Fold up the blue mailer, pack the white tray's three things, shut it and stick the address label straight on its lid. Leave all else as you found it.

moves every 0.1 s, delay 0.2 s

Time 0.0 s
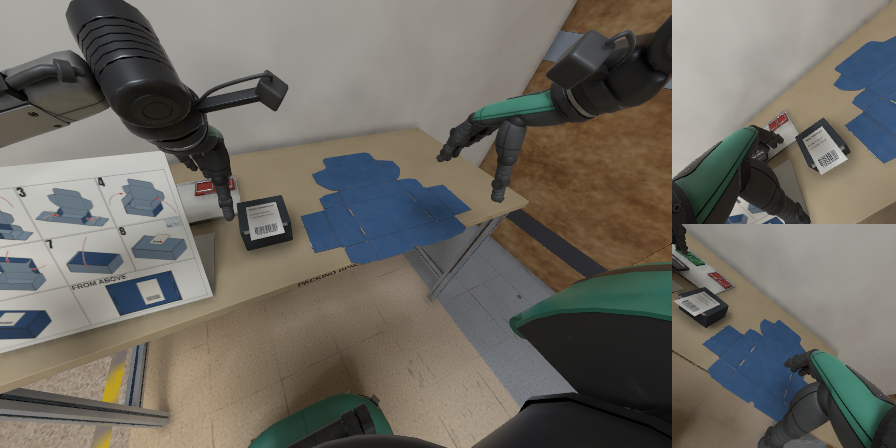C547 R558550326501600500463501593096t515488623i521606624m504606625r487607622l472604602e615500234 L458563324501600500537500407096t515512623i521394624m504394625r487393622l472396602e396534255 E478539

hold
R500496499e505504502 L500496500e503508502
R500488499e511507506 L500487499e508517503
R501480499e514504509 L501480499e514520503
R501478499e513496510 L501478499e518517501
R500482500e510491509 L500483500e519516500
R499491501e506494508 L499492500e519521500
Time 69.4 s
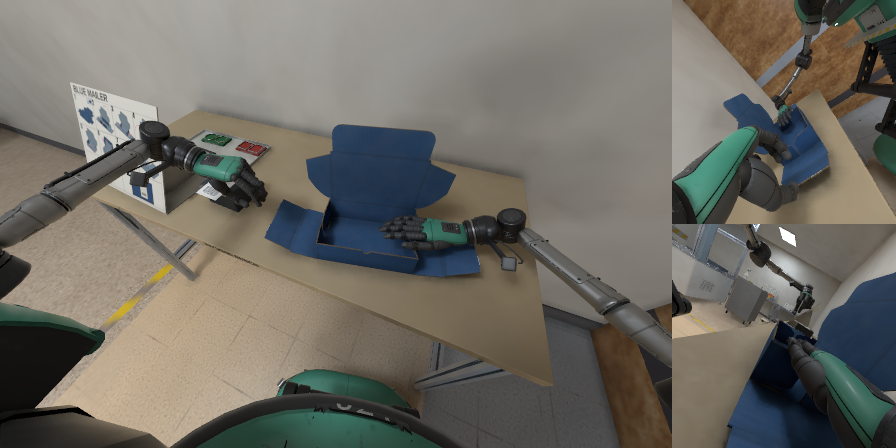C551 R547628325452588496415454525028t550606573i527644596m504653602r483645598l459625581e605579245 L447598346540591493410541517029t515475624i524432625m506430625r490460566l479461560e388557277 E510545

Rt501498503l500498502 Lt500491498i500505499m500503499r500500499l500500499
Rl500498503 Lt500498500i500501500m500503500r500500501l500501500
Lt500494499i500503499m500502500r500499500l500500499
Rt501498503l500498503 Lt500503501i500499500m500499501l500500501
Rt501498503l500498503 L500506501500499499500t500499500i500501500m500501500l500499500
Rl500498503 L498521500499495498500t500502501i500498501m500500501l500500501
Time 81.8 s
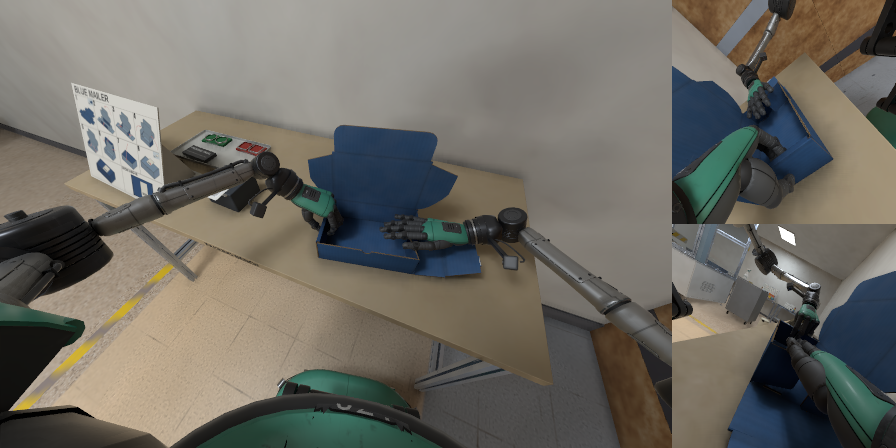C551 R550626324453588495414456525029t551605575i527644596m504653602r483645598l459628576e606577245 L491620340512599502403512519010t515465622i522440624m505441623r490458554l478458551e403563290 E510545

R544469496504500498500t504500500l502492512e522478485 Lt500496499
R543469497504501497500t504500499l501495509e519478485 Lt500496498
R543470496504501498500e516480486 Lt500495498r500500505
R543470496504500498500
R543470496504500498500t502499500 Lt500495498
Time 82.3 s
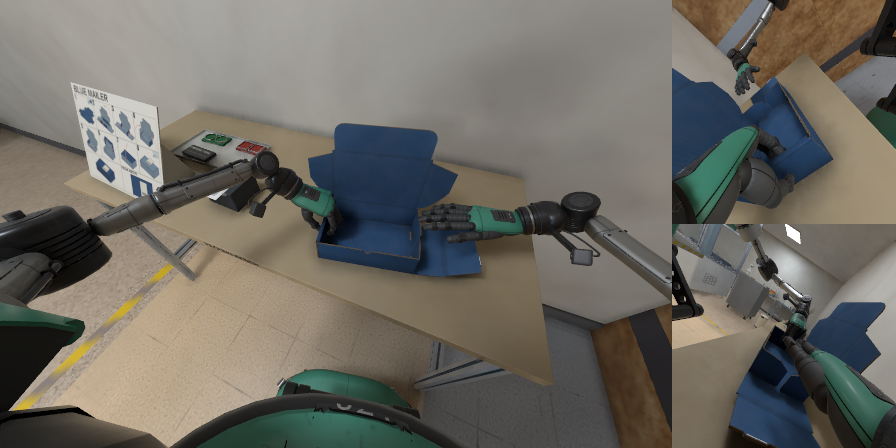C551 R572610321457590503412457522030t555604574i527644596m504653602r483645598l460623585e616567237 L491620340512599502403512519009t515465622i522440624m505441623r490458555l478458551e403563290 E510545

R543469496504500497500t501500500 Lr500499505
R538474497503500498500t499500500 Lt500494498
R523485499t499500500
Rt498501500 Lt500494498r499500505
Rt500500501 Lt500494497
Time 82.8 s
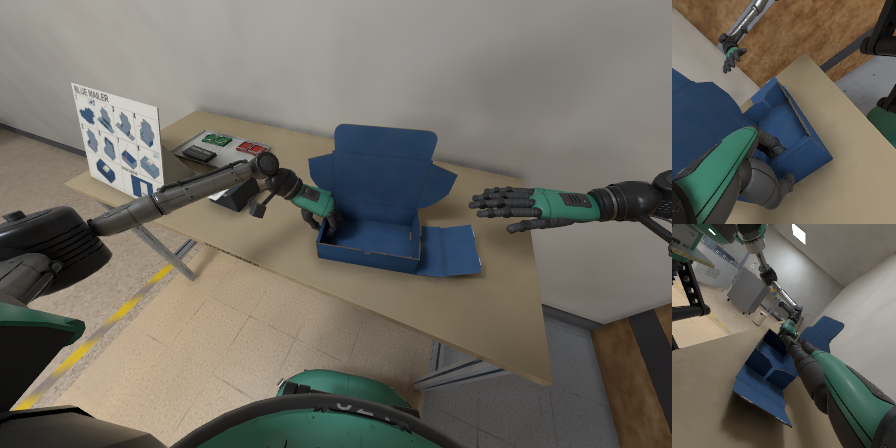C551 R591597318460591509411459520030t557603574i527644596m504653602r483645598l460623585e621559232 L491620340512599502403512519009t515464621i522440624m505441623r490457556l478458551e403563290 E510545

R500501503t499500500
Rt501500500 Lt500493497
Rt500500499
R500502503 Lr500501505
R500503504 Lt500493498
R501503505
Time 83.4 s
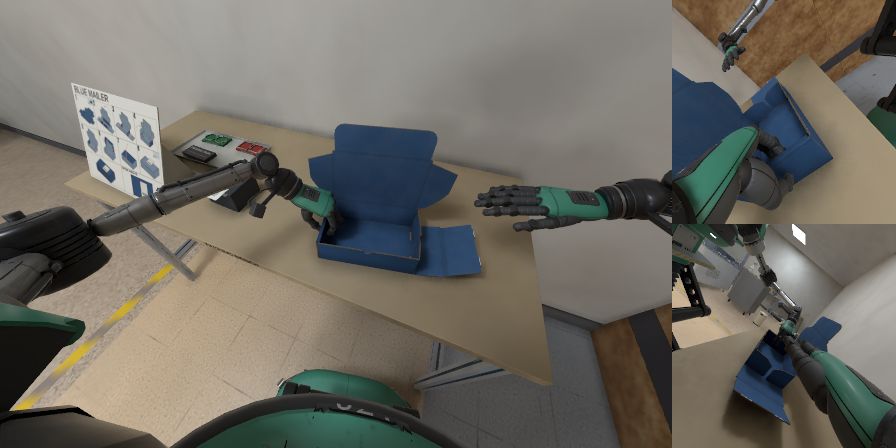C551 R591596318460591509411459520030t556604574i527644596m504653602r483645598l460623585e621559232 L491619340512599502403512519008t515464621i522440624m505441623r489457556l478458551e403563290 E510545

Rt500500501
hold
hold
Rt501500500i500499501
Rt512490506i499493508m500496504r500497504l500499501 Lt500493498r501500504
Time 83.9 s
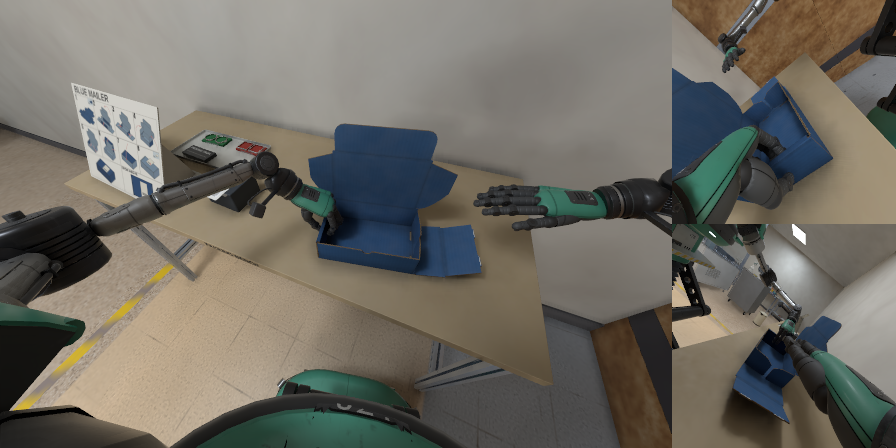C551 R591597319460591509411459520030t556604575i527644596m504653602r483645598l460623585e621560233 L491619340512599502403512519008t515464621i522440624m505441623r489457556l478458551e403563290 E510545

Rt522463523i498484515m501484513r501468520l501488511
Rt509433540i497470523m502472519r504419514l508451519
Rt472414543i498471519m502462517r507405473l517423494
Rt441421525m501473510r506436451l516435465 Lt500492497
Rt449451508i499490504m500483503r503479460l518473461 Lr499501504
Rt473476497l506497480
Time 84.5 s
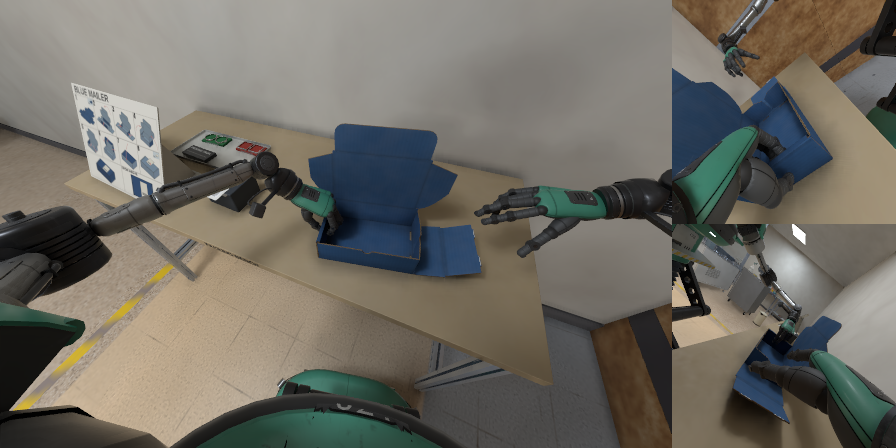C551 R591597319460591509411459520075t557524622i524612622m506617624r489548595l466549593e621560233 L491619340512599502403512519008t515463621i522440624m505441623r490457556l478458551e403563290 E510545

Rt491491497m500497500r500499496l499500493
Rr500501496l501500496
Rt498499500r500501497l501500497
Lt501492497
Lr500500503
